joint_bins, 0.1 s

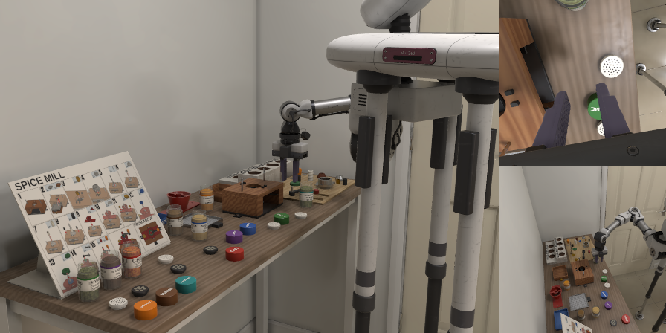R joints 71 104 -90 125 -79 82 -58, 628 -53 129, 0 0 -100, -93 -36 0, 30. Torso joints 687. Base. Camera -771 1249 620, 76 -61 -23, -63 -78 0

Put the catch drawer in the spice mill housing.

123 128 126 123 128 128 136 70 128 128 128 128
